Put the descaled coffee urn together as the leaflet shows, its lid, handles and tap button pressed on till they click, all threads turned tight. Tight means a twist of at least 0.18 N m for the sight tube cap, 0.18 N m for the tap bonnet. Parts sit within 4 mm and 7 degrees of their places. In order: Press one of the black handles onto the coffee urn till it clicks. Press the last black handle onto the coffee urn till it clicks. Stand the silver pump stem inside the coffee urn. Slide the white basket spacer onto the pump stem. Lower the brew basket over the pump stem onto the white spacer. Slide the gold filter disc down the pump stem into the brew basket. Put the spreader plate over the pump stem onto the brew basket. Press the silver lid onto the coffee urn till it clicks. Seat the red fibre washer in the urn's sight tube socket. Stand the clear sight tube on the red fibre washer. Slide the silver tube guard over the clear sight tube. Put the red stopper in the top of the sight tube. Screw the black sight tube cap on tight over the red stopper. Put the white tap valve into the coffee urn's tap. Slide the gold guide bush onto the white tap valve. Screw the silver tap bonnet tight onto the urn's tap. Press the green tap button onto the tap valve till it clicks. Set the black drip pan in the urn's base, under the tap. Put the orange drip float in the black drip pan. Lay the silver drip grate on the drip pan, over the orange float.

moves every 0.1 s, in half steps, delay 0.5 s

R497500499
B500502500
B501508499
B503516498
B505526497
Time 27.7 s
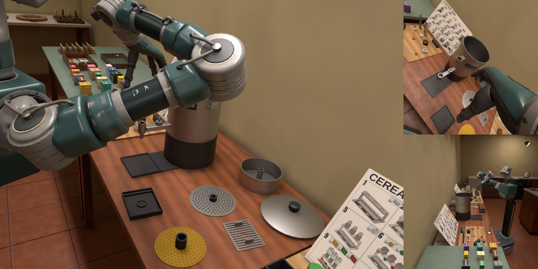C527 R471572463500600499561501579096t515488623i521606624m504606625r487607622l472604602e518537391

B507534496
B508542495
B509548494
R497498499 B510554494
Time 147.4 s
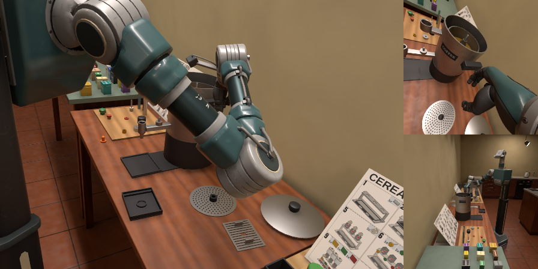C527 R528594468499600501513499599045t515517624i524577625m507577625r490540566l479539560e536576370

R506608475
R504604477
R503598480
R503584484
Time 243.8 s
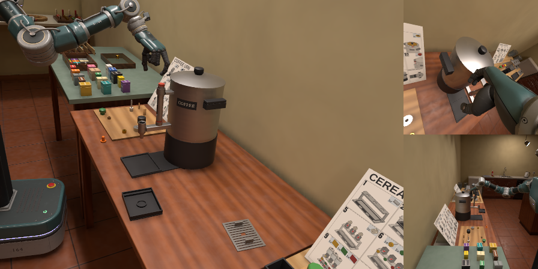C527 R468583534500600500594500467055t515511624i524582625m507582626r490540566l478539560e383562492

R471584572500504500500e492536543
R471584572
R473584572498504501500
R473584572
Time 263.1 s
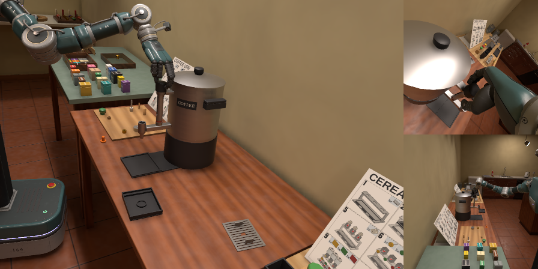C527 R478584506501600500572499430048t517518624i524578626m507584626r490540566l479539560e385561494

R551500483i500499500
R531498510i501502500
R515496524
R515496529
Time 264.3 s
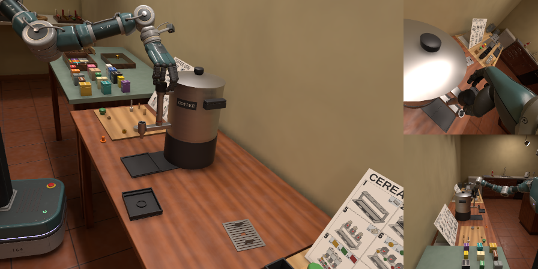C527 R483584502500600500572500430052t511510624i524577625m506577625r490540566l479539560e388559496

R458500473i498498500m499490499
R461500470i496493500m499489498
R500500466i496489500m500497499
R545498465i498492500m500502500
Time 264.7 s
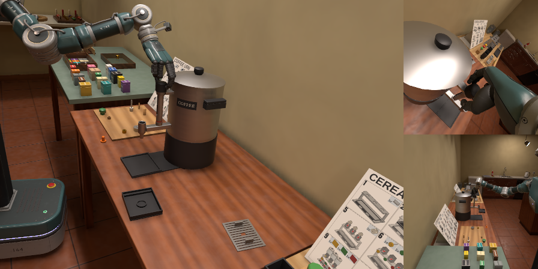C527 R479584507501600500572499431047t518519624i524577625m508585626r490540566l479539560e385561494

R552500485i500499500
R532500512i501502500
R516498526
R512496527
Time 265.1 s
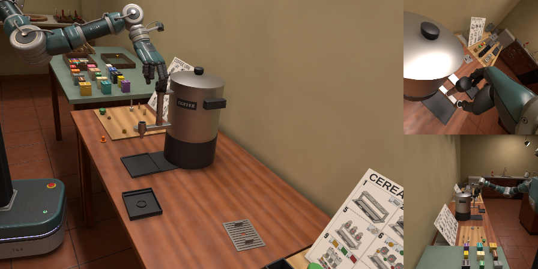C527 R472584501501600500572499430046t515517624i525582625m506575625r490540566l479539560e380561487

R511496519t507503500
R507498512t510504501
Rt513505501
Rt514507501
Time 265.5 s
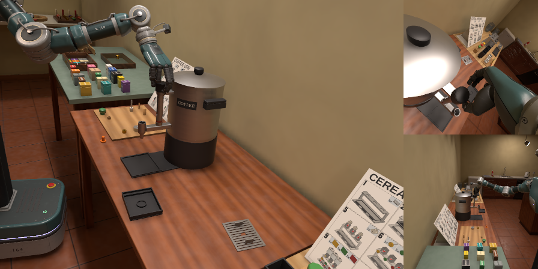C527 R479584497500600500572500430045t513515624i523575625m506577625r490540566l479539560e384559492

R503498509t516508500
R513498517t517508500
R518498525t519509500
R503498542t520510500e510498511
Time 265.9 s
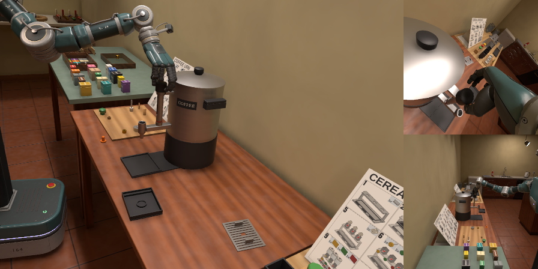C527 R481584500500600500572500430049t507512624i524577625m506577625r490540566l479539560e386559494

R476500545t512512499
R461496521t497501500
R461494491t490496500
R465498474
R463500473t493496500m499491499
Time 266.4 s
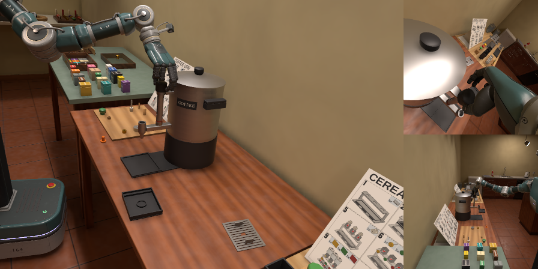C527 R482584502500600500572500431050t516512624i524577625m506577625r490540566l479539560e388559496

R459498475i498497500m499491499
R464498477i497493500m500492499
R504498469i497489499m500499500
R545500465m500502500
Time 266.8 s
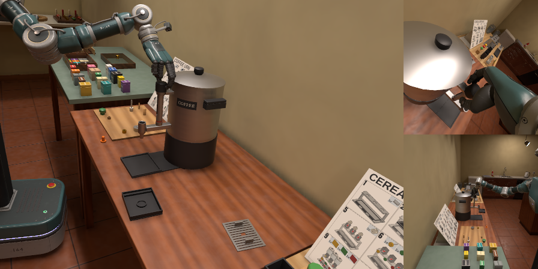C527 R479584507501600500572499431045t522520624i524577625m507584626r490540566l479539560e385561494

R551500483i500499500
R532500512i501502500
R516496526
R515496529
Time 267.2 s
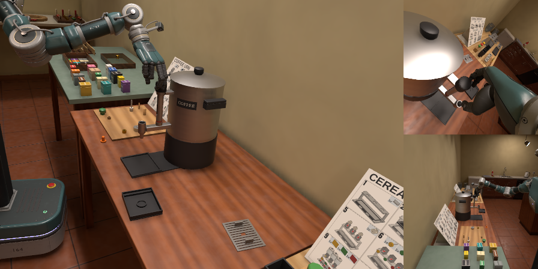C527 R472584501501600500572499430046t515517624i524581626m506575625r490540566l479539560e380561487

R520498527t507503501
R521498528t510504501
R501498542t515506501
R476498549t516510501i500500501
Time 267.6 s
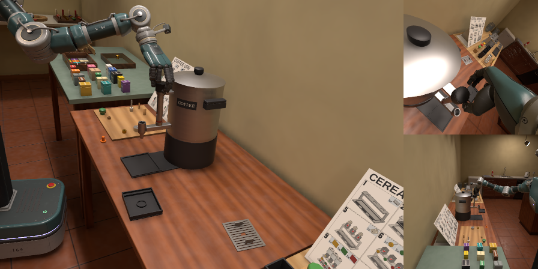C527 R480585497500600500572500430046t511515624i523576625m506577625r490540566l479539560e384559491

R461498523t505505500
R466496489500500500500t498500500
R485498476501490502500t495498500
R503498478500478500500m499492499
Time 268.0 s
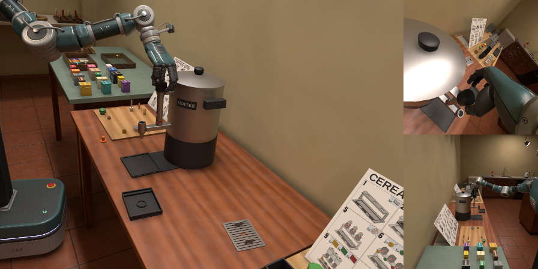C527 R482584501500600500572500430052t506510624i524577625m506577625r490540566l479539560e388559496

R506498487500468500500m499493499e489488476
R503498497500464500500m500498500
R500498500500464500500m500501501
R498498501500462500500
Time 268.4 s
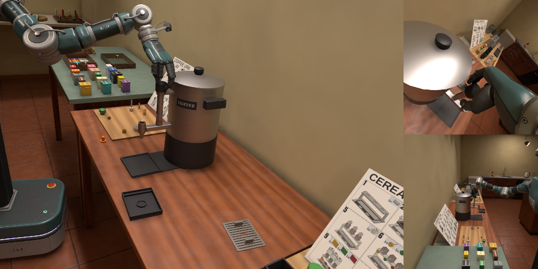C527 R479584507501600500572499431047t519518625i524577626m507584626r490540566l479539560e385561495

R496498501500462500500m500501500
R496498501501466497500
R496498501501478497500
hold
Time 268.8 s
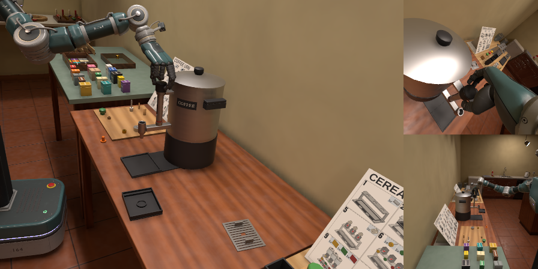C527 R479584503500600500584500446044t516517625i524577626m506576625r490540566l479539560e383559489

hold
hold
Rt499506500i500493500m500495500
Rt499511500i500487500m500489500
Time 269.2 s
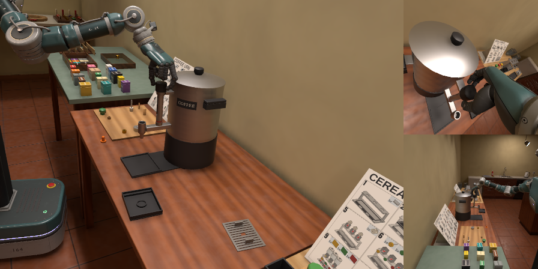C527 R479584504500600500595500470045t516517625i524577626m506577625r490540566l479539560e380559485

Rt500512500i500491500m500488500
Rt500500499m500495500
Rt501512497i499493498m500496498r500501499l500500499
Rt502524493i498487496m500491496r500500497l500500497
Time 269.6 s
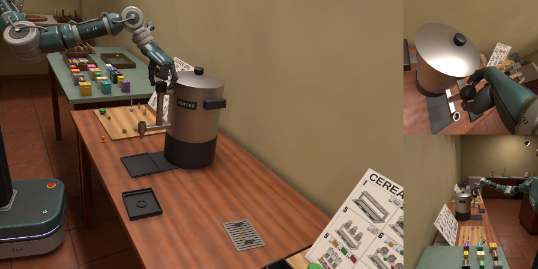C527 R479584504501600500596499474045t516517625i524577626m506577625r490540566l479539560e379558485

Rt503534489i497483494m500487494
R496496501r500500497
R496496501500510500500i498482495m499486495r500500497l501501498
R496496501500526500500i498482495l501501498
R496496501500540500500r500500497l501501498
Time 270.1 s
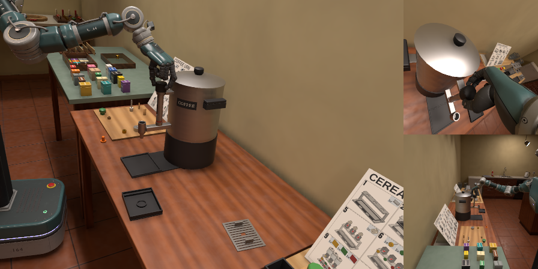C527 R479584503501600500596499473034t515521625i524569626m506570626r490540566l479539560e379558485

R496496501498546501500m500485494r500500497l500500498
R496496501498548501500
R496496499500548500500t510532489i497484495m499484494r500501497l500500498
R494496500500542500500t513531489i497485495l500500498
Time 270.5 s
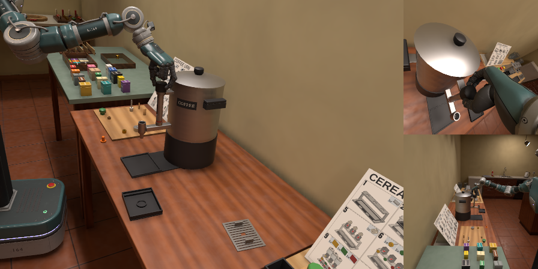C527 R479584504501600500596500471031t515523624i524569626m506570625r490540562l479540557e379559485

R494496500499532503500
R496498501500498500500t515530490r499501499l500501498
hold
R494496500
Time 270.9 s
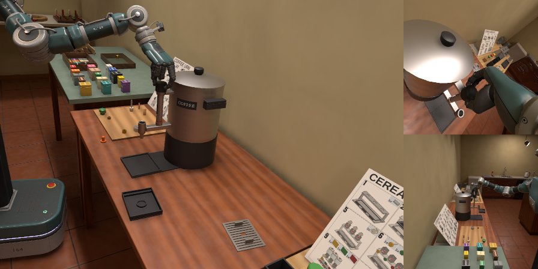C527 R480584504501600500583499444030t508524624i525567626m507571625r490540559l479540554e383560490

Rt513530490r500502499
hold
Rt512526492i497486496m499486495
Rt505511498i498494499m499494498r500499500
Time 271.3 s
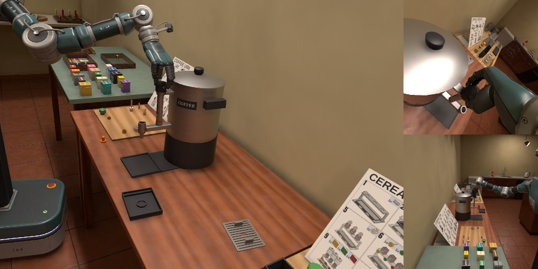C527 R480585504501600500572500431030t509524624i525567625m507571625r490541557l478541552e385560494

Rt499500500i500501500m500501500
Rt500499500i500501500
Rt500498500i500502500m500501500
Rt500498500i500502500m500502500
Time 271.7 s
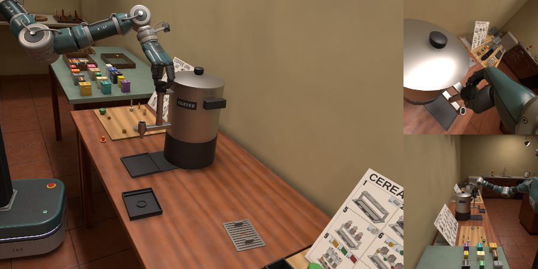C527 R480584504501600500575499434031t511523624i525568626m507572625r490542556l478542551e385561493

Rt500495500i500504500m500504500r500500501l500500501
Rt502491500i499511499m500510500r500499504l500500503
Rt503492500m500508500l500499503
Rt503495500i499506500m499503500r500499507l501498506
Rt502499500l500499503
Ri499500500l500500503
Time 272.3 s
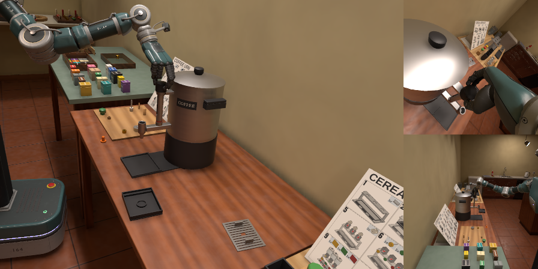C527 R479584504501600500574499433036t511521624i525571626m507574626r490542556l478542551e385560493

Rt501500500r500500502l500500502
Rt501500500r500500502
hold
R496486501l501500501
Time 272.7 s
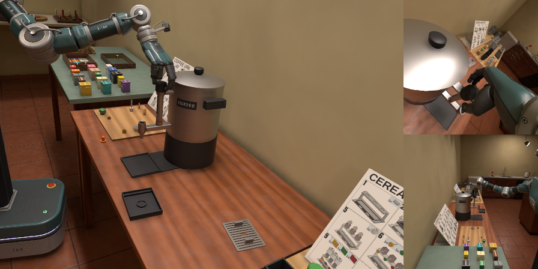C527 R480584504501600500574500433053t514513624i525581625m506582626r490541562l478540556e385560493

R496472501
R498464501
R496466501l500499501
R496478501
R497488503
hold
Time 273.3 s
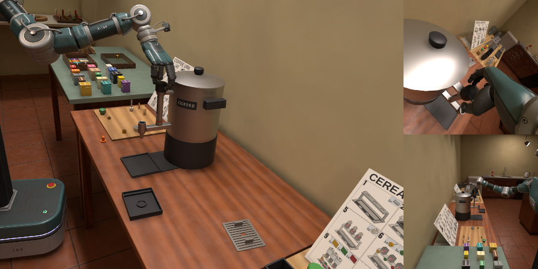C527 R479584504501600500574500433052t515513624i524581625m506581626r490540566l478540558e385560493

hold
R489496521500498500500t500502500i500498500m500498500
R479492542500496500500t500507500i500493500m500492500
R469492567500494500500t500512500i500488500m500487500
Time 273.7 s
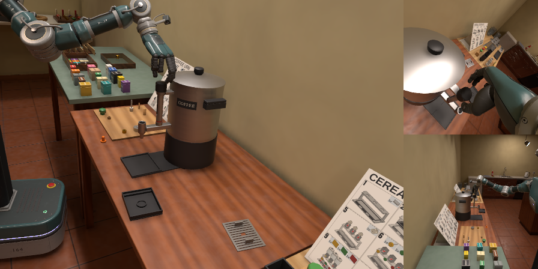C527 R479578504501600500574499433052t515513624i524581625m506581626r490540566l479539560e386558493

R463496580500494500500t500511500i500488500m500488500
R458504594500494500500t500503500i500499500m500498499
R454512602500494500500t501512498i499495499m500494498r500500498l500501498e503522526
R454520606500492500500t500502500i500498500m500498500r500500501l501500500e504524528
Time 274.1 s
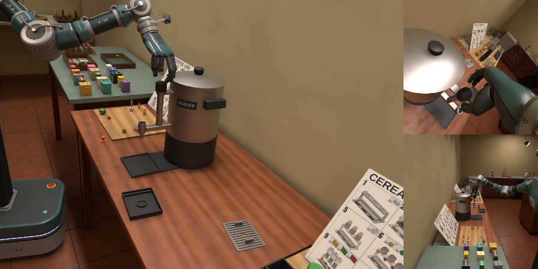C527 R479577505501600501575500433052t515513624i524580625m506581626r490540566l479539560e386558494

R455528604500492500500t500505499i500496499m500496499r500499500
R454536602500492500500t501514496i499491498m500492498r500500498l500500498
R454542600499492503500t500501500i501500500m500499500r499500500l499500500
R455546598499492503500t501507498i500497499m500497499r500501499l500500499
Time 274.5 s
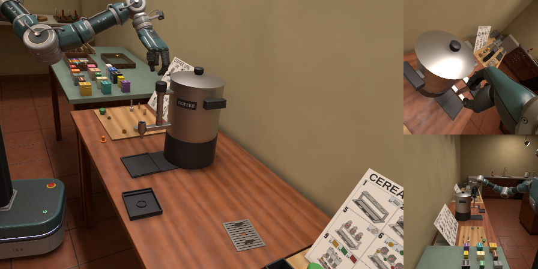C527 R472577520501600500577499437029t515524624i524569625m506568626r490540566l479539560e386562497

R458552594500492500500t499491503i501504502m500505502r500500502l500500502
R458556594500492500500e492532543
R459558592500492500500i500503501e493530545
R459560592500492500500e490530548
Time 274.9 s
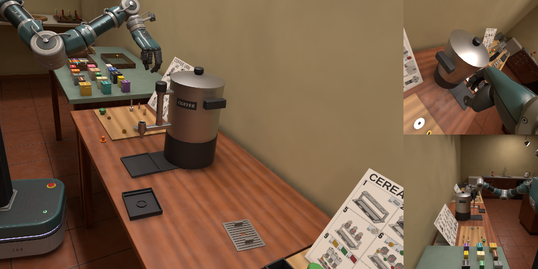C527 R463583541502600500581499441018t515531623i523565624m506564624r490540565l479539559e387568504

R458564590500492500500e486532550
R460564589500494500500t500499500e485530552
R460566587500494500500e486530554
R460564589500492500500e484526555
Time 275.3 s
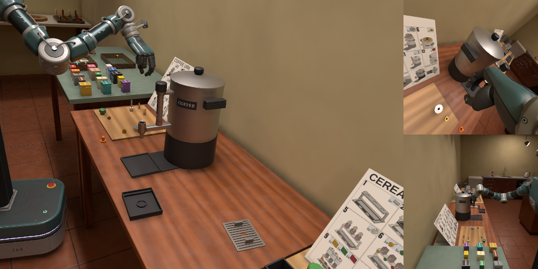C527 R455594561501600500584499446019t515531624i524565625m506565625r490540566l478539559e386575513

R460564589500492500500e483524557
R460562589500492500500e482522560
R460564587500492500500e482520560
R462564582500494500500e481518558
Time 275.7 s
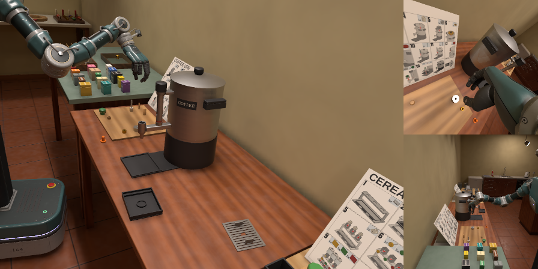C527 R447607579501600499587499450023t515528625i524566625m506566625r490540566l478539560e383582524

R466564574502494499500e479514554
R471560562
R479552546500496500500
R484542527
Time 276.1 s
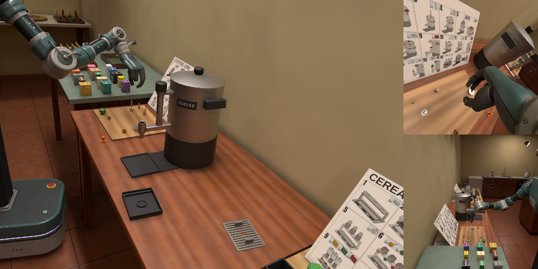C527 R439620597500600499589499455024t515527625i524566625m506566625r490540566l478539560e380587536

R491532512
R495520504
hold
R499500503
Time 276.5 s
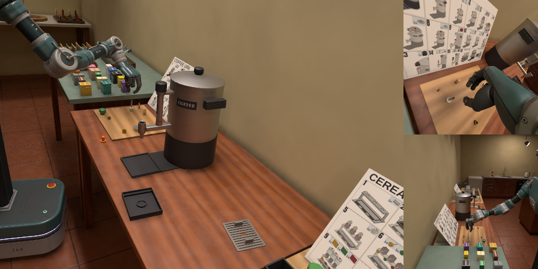C527 R433634612500600500591500458024t515527625i524566625m506566625r490540566l478539560e375590547

hold
hold
R498500501
hold
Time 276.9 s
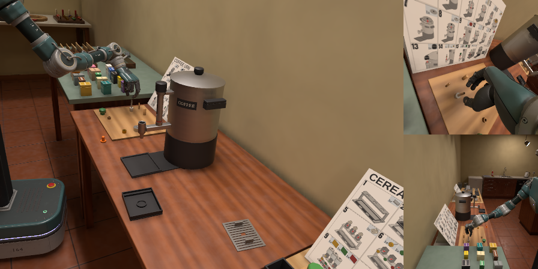C527 R431641616500600499591500459024t515527625i524566625m506566625r490540566l478539560e373591550

hold
hold
R498500501
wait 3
R498518501
R498536501
R498542501
R499532503
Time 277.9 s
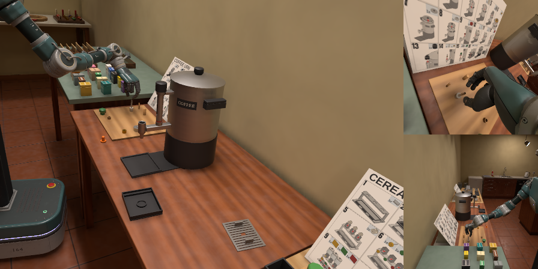C527 R431641616500600500591500459024t515527625i524566625m506566625r490540566l478539560e373591551

R498518501
hold
hold
hold
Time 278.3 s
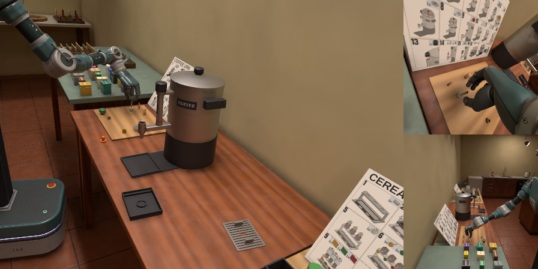C527 R431646616500600499591500459024t515527625i524566625m506566625r490540566l478539560e372592551

Rt500506500i500496500m500495500
hold
Rt500506500i500496500m500495500
Rt500505500i500496500m500495500
Rt500505500i500496500m500495500
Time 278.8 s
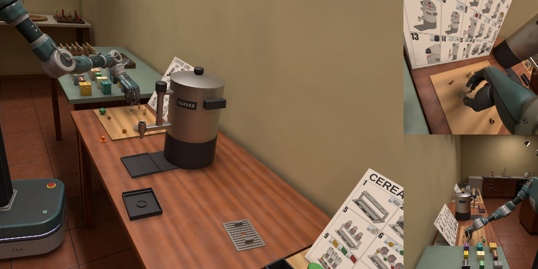C527 R431649616500600500591500459024t515527625i524566625m506566625r490540566l478539560e371592552

Rt500505500i500495500m500495500
Rt500505500i500495500m500494500
Rt500505500i500495500m500494500
Rt500505500i500495500m500495500
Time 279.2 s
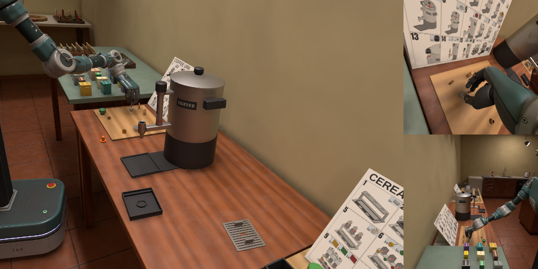C527 R431649616500600500591500459013t515533625i524562625m506561626r490540566l478539560e371592552

Rt500503499i500499500m500499499
Rt501507497i499498499m500498498r500500499l501500499
Rt501508497r500500497l501500497
R498488501i499496499m500497499
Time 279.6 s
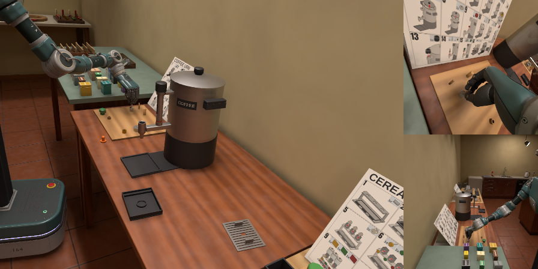C527 R431649616500600500591500459002t515539625i524557625m506555626r490540566l478539560e371592552

R498470501i499495498r500500497
R499452485t500505499r500500497l500500498e514494476
R501442461i499496499l500500498e517496453
R504442435i500497499r500501498l500501498e514496433
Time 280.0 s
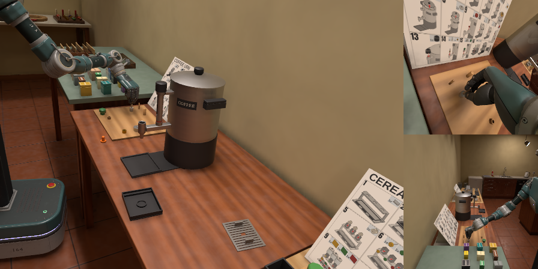C527 R431649616500600500591500459000t515541624i524556626m506553625r490540566l479539559e371592552

R506446419e510496422
R509450407500500500500t501506498r500501499l500501499e506494412
R508454401i499496499m500498499r500501499e503492409
R508454401e499486411
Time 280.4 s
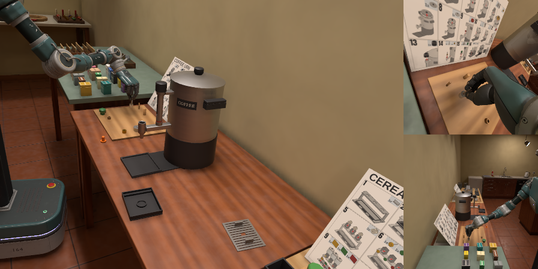C527 R431643614500600500591500459000t515541624i524556625m506551625r490540562l479539556e372592550

R508454401l500500499e497482411
R508454399e495478412
R508454399e491474412
R508454399e489468412
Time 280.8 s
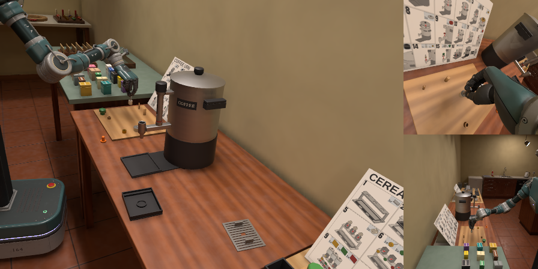C527 R433632597500600500591500459000t515542624i525556626m506551625r490541560l479540554e375591534

R508456399e485464414
R510456398e484460416
R512454400e480454418
R512456400e479450420
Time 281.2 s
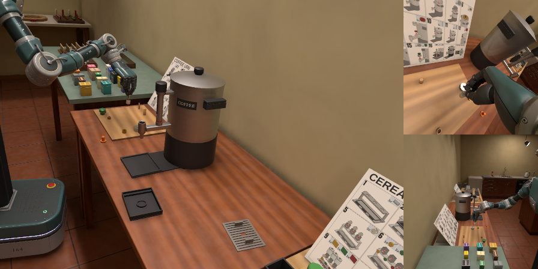C527 R435624578500600500591500460000t515543624i524556626m506551625r490542560l478540554e374588515

R515456401
R519458399
R522458398
R527462399
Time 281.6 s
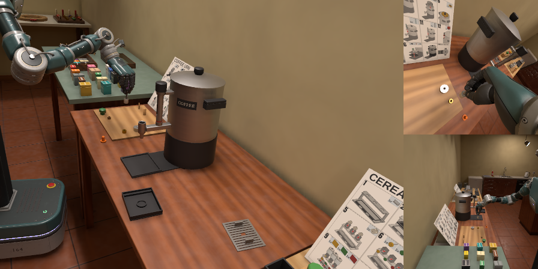C527 R437613555500600500591500460000t515543624i524556626m506551625r490542560l478540554e371581498

R532466401
R539470403
R546472404e488450468
R555478412
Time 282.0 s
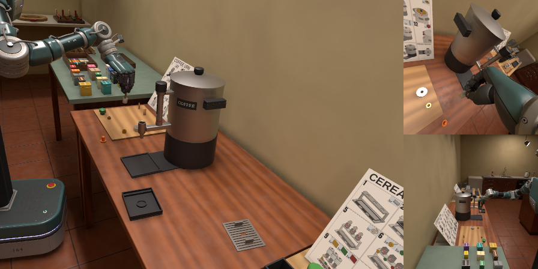C527 R441604534500600500592500460000t515543624i524556626m506551625r490542560l478540554e367570482

R560488420499502498500
R558502436
R549514452
R533524469
